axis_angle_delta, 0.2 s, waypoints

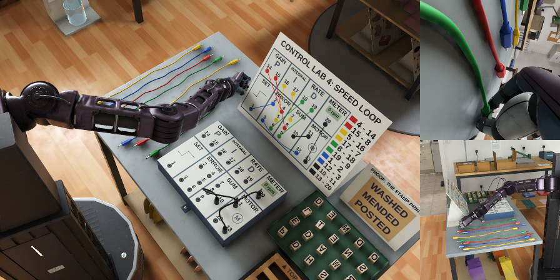R 114 -793 10, -31 -76 -57, 93 -35 -3, 0, tips 13 33 104, 13 52 106, 6 37 54, -8 34 49, -18 34 44. Base. Camera -690 -292 1170, 49 -21 -85, -39 -92 1

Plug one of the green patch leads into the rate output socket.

position: -0.1 0.3 0.8; rotation: 0.74 0.54 0.40 1.3; thumb: 0.1 1.2 -0.4; index: 0.3 -1.6 -0.5; middle: 0.0 0.1 -0.1; ring: 0.0 0.1 -0.1; little: 0.0 0.1 -0.1
